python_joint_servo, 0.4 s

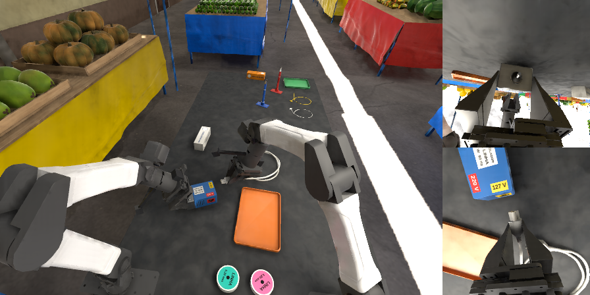R joints 33 43 69 63 71 100, 407 38 44, -12 32 -94, 92 39 2, 22. L joints 11 -13 142 23 59 -47, 315 188 32, 30 -59 -75, 91 42 3, 65. Camera -78 9 651, 73 8 -68, 11 -99 0
right.servo_j([0.570, 0.746, 1.208, 1.108, 1.233, 1.753])
right.gripper.move(0.022)
left.servo_j([0.196, -0.234, 2.483, 0.401, 1.027, -0.817])
left.gripper.move(0.065)

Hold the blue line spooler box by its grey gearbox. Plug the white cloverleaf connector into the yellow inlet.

right.servo_j([0.630, 0.744, 1.190, 1.136, 1.324, 1.790])
right.gripper.move(0.012)
left.servo_j([0.207, -0.234, 2.494, 0.386, 1.024, -0.807])
left.gripper.move(0.075)
